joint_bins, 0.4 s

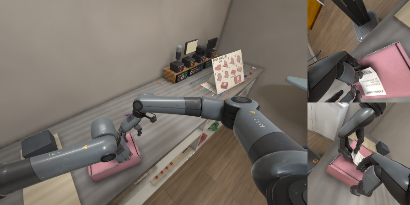R joints 62 45 -70 92 100 -57 -46, 547 -36 903, -2 -6 -100, -10 99 -6, 54, tips 17 13 123, 27 81 125, 6 86 126, -16 81 121. L joints 54 48 -73 121 60 -73 -75, 484 41 910, 65 6 -76, 67 42 61, 0, tips 20 -47 120, 25 -58 122, 6 -66 124, -15 -70 121. Torso joints 711. Base. Camera 131 -25 1475, 73 -22 -65, -29 -96 0

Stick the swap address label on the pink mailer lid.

152 97 110 109 107 105 159 138 128 128 128 128 128 128 128 126 128 128 128 128 128 127 128 128 128 128 129 0 128 128 128 128 128 128 128 128 128 128 128 128 128 128 128 128
